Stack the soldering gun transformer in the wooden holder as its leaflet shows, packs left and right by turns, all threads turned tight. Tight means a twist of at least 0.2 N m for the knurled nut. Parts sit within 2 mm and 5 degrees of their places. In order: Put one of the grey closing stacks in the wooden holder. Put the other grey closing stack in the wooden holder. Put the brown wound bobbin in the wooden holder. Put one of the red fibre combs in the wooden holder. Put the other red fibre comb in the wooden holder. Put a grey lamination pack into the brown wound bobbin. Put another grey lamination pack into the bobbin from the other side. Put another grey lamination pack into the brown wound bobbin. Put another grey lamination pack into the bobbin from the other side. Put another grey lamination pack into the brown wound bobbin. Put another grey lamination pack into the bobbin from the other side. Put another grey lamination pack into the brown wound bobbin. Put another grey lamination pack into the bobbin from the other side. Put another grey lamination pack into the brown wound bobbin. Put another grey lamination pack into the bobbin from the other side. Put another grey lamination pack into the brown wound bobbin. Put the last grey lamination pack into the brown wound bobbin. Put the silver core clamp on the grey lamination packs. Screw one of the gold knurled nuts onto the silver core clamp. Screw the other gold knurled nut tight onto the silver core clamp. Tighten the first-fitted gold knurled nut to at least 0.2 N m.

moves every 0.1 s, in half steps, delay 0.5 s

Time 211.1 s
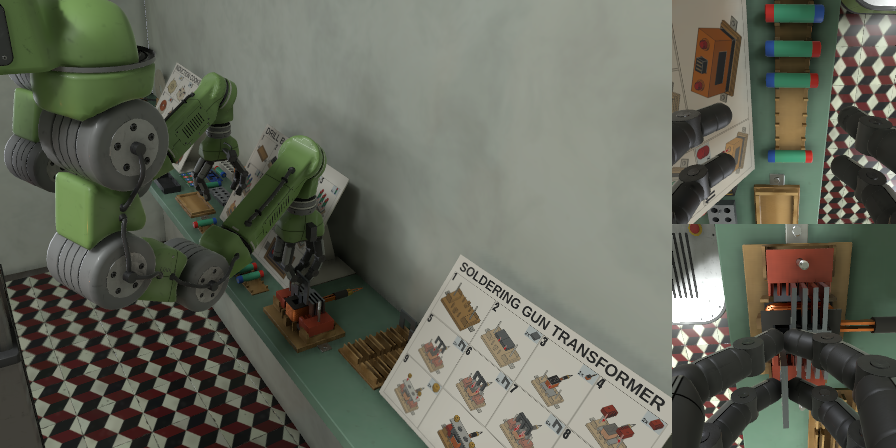C528 R489663503500600500585500553000t519494646i518507646m482508647r482492647e449627443 L435658587500600500414500448066t518541646i518459646m482459646r482541647e395622526

R500518497508500488500e483520483
R498516499e494516492 Le502498501
R501514498503500497500
R504514501502500494500
R503514500
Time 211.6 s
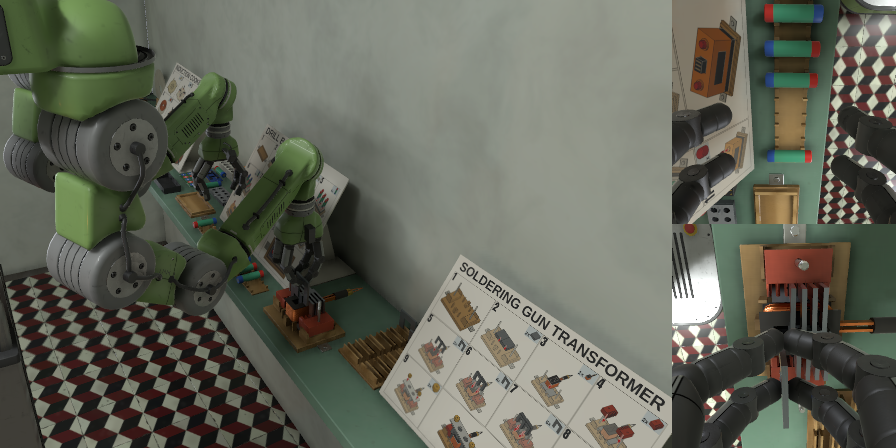C528 R490665503505600503585494553000t519494646i518507646m482508647r482492647e447630441 L435658587500600500414500448066t518541646i518459646m482459646r482541647e395622526

R500512500501500498500
R500512497
R500510497
R500508497499500502500
R500506497498500506500
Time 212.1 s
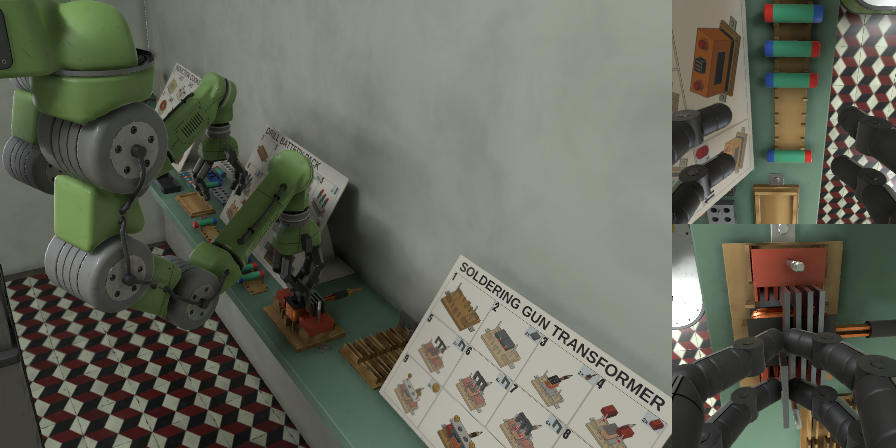C528 R490669504509599505584489553000t519494646i518507646m482508647r482492647e445634440 L435658587500600500414500448066t518541646i518459646m482459646r482541647e395622526

R500504497498500506500
hold
hold
hold
hold
